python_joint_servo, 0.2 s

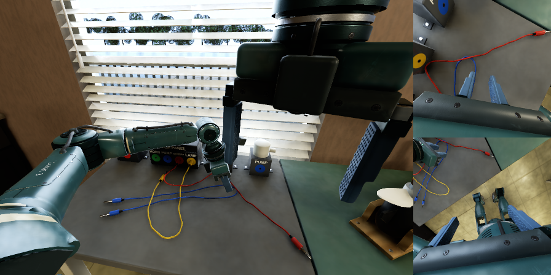R joints 133 7 -84 92 134 -98 91, 284 49 370, 0 0 -100, 0 -100 0, 110. L joints 80 51 -82 97 88 -72 -14, 522 201 83, 18 -28 -94, -85 -53 -1, 32. Torso joints 334. Base. Camera 109 45 490, 77 44 -47, 50 -87 0
right.servo_j([2.329, 0.121, -1.464, 1.608, 2.339, -1.705, 1.585])
right.gripper.move(0.110)
left.servo_j([1.404, 0.889, -1.436, 1.685, 1.539, -1.257, -0.237])
left.gripper.move(0.032)
torso.move(0.334)
base.move(0.000, 0.000, 0.000)

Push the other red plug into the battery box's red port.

left.servo_j([1.401, 0.811, -1.429, 1.668, 1.564, -1.279, -0.347])
